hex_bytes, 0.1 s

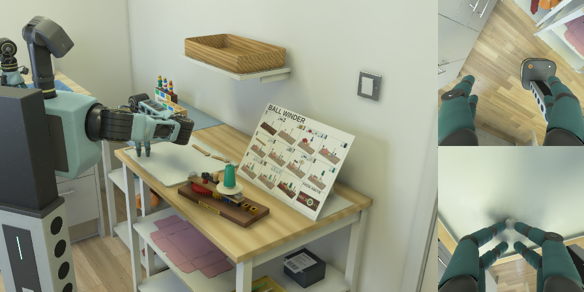R -316 797 1768, 0 100 1, 25 1 -97, 12, tips 19 -16 130, 19 13 129, -19 12 129, -19 -12 129. L -798 575 1745, 0 100 0, 94 0 -34, 112, tips 19 66 131, 19 -66 131, -19 -66 131, -19 66 131. Base. Camera 1620, 0 40 92, 100 0 0

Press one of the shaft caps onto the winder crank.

800800800800800800CC1800800800800800800800800800800800800800800800800800800000800800800800800800800800800800800800800800800
